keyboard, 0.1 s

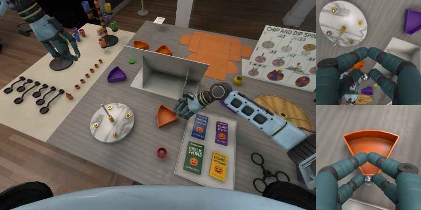R 98 564 329, -64 77 5, 8 0 100, 0, tips 19 -8 130, 19 6 130, -19 14 131, -19 -13 131. L -326 321 433, 26 97 0, 0 0 100, 0, tips 19 6 131, 19 -7 131, -19 -18 131, -19 9 131. Base. Head 0 57. Camera 659, 0 84 54, 100 0 0

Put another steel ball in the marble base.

R> a26 w2
